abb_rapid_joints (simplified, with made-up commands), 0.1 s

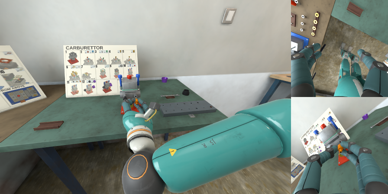R joints 57 24 -90 96 -41 -93 -128, 512 -24 89, 100 -1 0, -1 -82 -57, 3, tips 0 -11 145, 12 11 146, -12 8 146. L joints 79 94 -66 120 -79 84 -24, 373 339 222, 1 -1 -100, 35 -94 1, 95, tips 0 56 146, 12 -55 147, -12 -56 147. Torso joints 481. Base. Head -9 29. Camera 198 -14 283, 87 -13 -48, -15 -99 0
T_ROB_R: MoveAbsJ [56.6,24.1,-90.1,96.4,-41.4,-92.5,-128.0], v10, fine, tool0;
T_ROB_R: g_MoveTo 3.2;
T_ROB_R: Set_thumb [0.0,-11.1,145.2];
T_ROB_R: Set_index [11.5,10.6,146.0];
T_ROB_R: Set_middle [-11.5,7.8,146.0];
T_ROB_L: MoveAbsJ [78.9,93.6,-65.6,120.5,-79.1,84.2,-23.7], v10, fine, tool0;
T_ROB_L: g_MoveTo 94.6;
T_ROB_L: Set_thumb [0.0,56.3,145.8];
T_ROB_L: Set_index [11.5,-55.3,146.6];
T_ROB_L: Set_middle [-11.5,-55.5,146.7];
Set_torso [481.3];
Set_base [0.0,0.0,0.0];
Set_head [-8.6,28.6];

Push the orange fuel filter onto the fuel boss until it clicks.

T_ROB_R: MoveAbsJ [56.7,24.2,-90.1,96.5,-41.2,-92.3,-128.0], v10, fine, tool0;
T_ROB_R: g_MoveTo 0.0;
T_ROB_R: Set_thumb [0.0,-2.8,142.0];
T_ROB_R: Set_index [11.5,5.4,144.0];
T_ROB_R: Set_middle [-11.5,0.6,142.9];
T_ROB_L: Set_thumb [0.0,56.4,145.8];
T_ROB_L: Set_index [11.5,-55.2,146.8];
T_ROB_L: Set_middle [-11.5,-55.9,146.6];
Set_base [-0.1,0.0,0.0];
Set_head [-8.4,28.6];
